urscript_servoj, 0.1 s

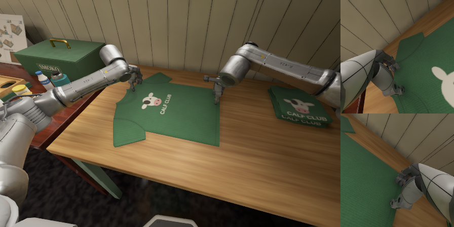R joints 73 51 -63 93 -128 77 -114, 701 -151 19, 2 0 -100, 99 -12 2, 54, tips 13 16 134, 25 86 136, 6 85 135, -11 87 131. L joints 53 53 -46 98 48 -70 44, 755 272 17, 2 0 -100, -99 12 -2, 54, tips 13 -16 134, 25 -86 135, 6 -86 135, -11 -86 131. Torso joints 563. Base. Head 7 46. Camera 136 10 463, 69 8 -72, 12 -99 0
servoj([1.2709, 0.8877, -1.0928, 1.6235, -2.2398, 1.3354, -1.9937]) # right
rq_move(123) # right
set_thumb([0.013, 0.016, 0.134]) # right
set_index([0.025, 0.086, 0.136]) # right
set_middle([0.006, 0.085, 0.135]) # right
set_ring([-0.011, 0.087, 0.131]) # right
servoj([0.9289, 0.9241, -0.8070, 1.7122, 0.8348, -1.2271, 0.7674]) # left
rq_move(123) # left
set_thumb([0.013, -0.016, 0.134]) # left
set_index([0.025, -0.086, 0.135]) # left
set_middle([0.006, -0.086, 0.135]) # left
set_ring([-0.011, -0.086, 0.131]) # left
set_torso([0.563])
set_base([0.000, 0.000, 0.0000])
set_head([0.1197, 0.7992])

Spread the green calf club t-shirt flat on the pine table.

servoj([1.2691, 0.8861, -1.0940, 1.6215, -2.2420, 1.3329, -1.9931]) # right
rq_move(122) # right
servoj([0.9239, 0.9193, -0.8098, 1.7079, 0.8277, -1.2209, 0.7679]) # left
set_index([0.025, -0.085, 0.135]) # left
set_middle([0.006, -0.085, 0.135]) # left
